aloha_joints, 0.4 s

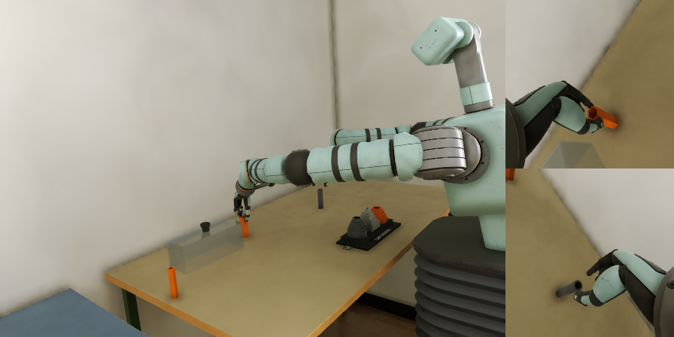R joints 75 54 -56 78 81 -68 47, 678 -221 102, 0 0 -100, 97 23 0, 22, tips 12 15 104, 13 64 105, 5 36 62. L joints 90 36 -78 45 95 -51 30, 746 158 70, 0 0 -100, -96 27 0, 12, tips 13 -22 104, 13 -58 105, 5 -37 63. Torso joints 177. Base. Camera -160 1089 507, 66 -73 -20, -75 -66 -8
[1.564, 0.627, -1.365, 0.785, 1.654, -0.883, 0.521, 0.15, 0.013, -0.022, 0.104, 0.013, -0.058, 0.105, 0.005, -0.037, 0.063, 1.304, 0.950, -0.976, 1.369, 1.408, -1.180, 0.825, 0.27, 0.012, 0.015, 0.104, 0.013, 0.064, 0.105, 0.005, 0.036, 0.062, 0.177, 0.000, 0.000, 0.000]

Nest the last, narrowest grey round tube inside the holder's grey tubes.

[1.565, 0.626, -1.365, 0.785, 1.653, -0.883, 0.523, 0.00, 0.014, -0.030, 0.103, 0.014, -0.050, 0.104, 0.005, -0.037, 0.060, 1.304, 0.950, -0.976, 1.369, 1.408, -1.180, 0.825, 0.27, 0.013, 0.015, 0.104, 0.013, 0.064, 0.105, 0.005, 0.036, 0.062, 0.177, 0.000, 0.000, 0.000]
